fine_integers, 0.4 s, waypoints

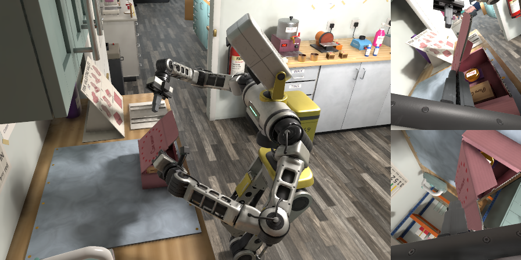R 478 -136 213, 30 77 -56, -68 -24 -69, 0. L 475 87 150, 15 -98 -15, -70 0 -71, 3. Base. Camera 537 993 842, -16 -82 -55, -98 19 1
47757,-13563,21293,-19288,9908,1256,0,47469,8704,15001,9435,-19082,17375,293,0,0,0

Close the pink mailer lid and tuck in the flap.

46570,-3593,21752,-21431,11347,-1487,0,47535,8728,14857,9491,-18978,17332,34,-8,-4,-3
